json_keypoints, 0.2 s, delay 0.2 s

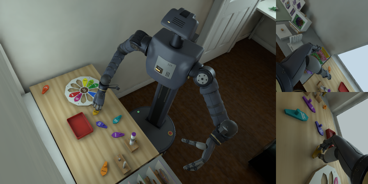R 388 -305 27, 23 -20 -95, 82 57 8, 7, tips 15 34 124, 24 58 125, 6 55 125, -10 41 63, -21 39 57. L 520 348 447, 42 -79 -45, -73 -59 35, 96, tips 15 12 123, 21 -106 124, 4 -106 125, -13 -107 122, -28 -104 102. Base. Camera 992 291 1317, -56 -28 -78, -57 81 12
{"right": {"points": [360.5, -281.2, 141.1, 377.1, -312.9, 25.8, 399.6, -297.4, 28.0], "thumb": [15.0, 34.3, 124.2], "index": [23.6, 58.2, 125.2], "middle": [6.1, 55.3, 125.3], "ring": [-10.1, 40.6, 62.9], "little": [-21.2, 39.5, 57.3]}, "left": {"points": [469.3, 442.9, 501.0, 477.7, 314.3, 467.2, 562.2, 382.7, 426.8], "thumb": [15.0, 12.0, 123.1], "index": [21.1, -105.6, 124.2], "middle": [4.0, -106.2, 125.3], "ring": [-12.6, -106.9, 121.5], "little": [-28.2, -104.4, 102.2]}, "base": [0.0, 0.0, 0.000]}

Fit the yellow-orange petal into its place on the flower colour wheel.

{"right": {"points": [360.7, -281.2, 157.7, 378.2, -312.8, 42.7, 397.7, -299.6, 44.4], "thumb": [15.1, 36.8, 123.6], "index": [23.2, 56.7, 124.8], "middle": [6.0, 54.4, 124.8], "ring": [-10.2, 40.6, 62.4], "little": [-20.8, 39.5, 57.8]}, "left": {"points": [469.3, 443.0, 500.9, 477.7, 314.4, 467.2, 562.2, 382.8, 426.8]}}
